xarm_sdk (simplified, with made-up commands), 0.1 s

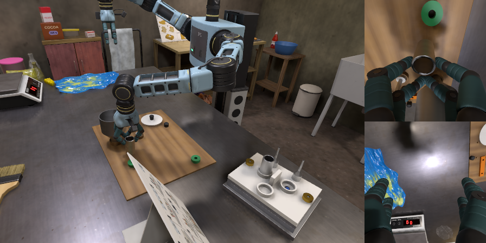R 526 -169 334, 0 0 -100, 0 100 0, 112, tips 19 -66 131, 19 66 131, -19 66 131, -19 -66 131. L 536 344 83, 3 -17 -98, 99 16 0, 28, tips 18 20 129, 19 -24 131, -19 -4 130, -19 5 130. Base. Camera 587 1038 578, -31 -79 -53, -94 34 4
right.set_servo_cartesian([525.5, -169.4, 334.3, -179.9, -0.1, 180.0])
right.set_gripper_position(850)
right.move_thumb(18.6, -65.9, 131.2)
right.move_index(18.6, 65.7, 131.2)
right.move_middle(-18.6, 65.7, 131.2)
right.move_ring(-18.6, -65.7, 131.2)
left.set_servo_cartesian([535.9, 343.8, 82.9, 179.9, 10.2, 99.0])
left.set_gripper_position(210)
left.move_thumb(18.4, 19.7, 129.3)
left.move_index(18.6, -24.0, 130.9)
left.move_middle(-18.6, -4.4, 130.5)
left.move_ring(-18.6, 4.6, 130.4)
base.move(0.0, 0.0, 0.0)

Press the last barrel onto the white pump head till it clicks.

right.set_servo_cartesian([525.4, -169.4, 334.4, -180.0, -0.2, 180.0])
left.set_servo_cartesian([535.6, 343.9, 85.8, 180.0, 10.2, 99.0])
left.set_gripper_position(99)
left.move_thumb(18.4, -9.6, 114.3)
left.move_index(18.6, 21.9, 100.9)
left.move_middle(-18.6, 36.5, 93.6)
left.move_ring(-18.6, -36.1, 93.6)
